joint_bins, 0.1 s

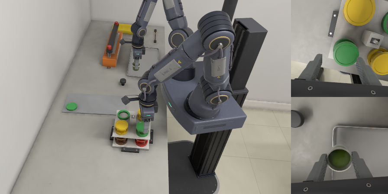R joints 41 19 5 137 -58 21 27, 253 -347 83, 0 0 -100, -16 -99 0, 47. L joints -5 22 1 129 -35 36 29, 339 189 146, 0 0 -100, -12 -99 0, 66. Torso joints 572. Base. Camera 587 934 962, -23 -73 -65, -97 24 8

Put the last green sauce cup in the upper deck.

110 131 130 130 126 132 150 104 133 124 128 130 129 128 117 153 128 128 128 128
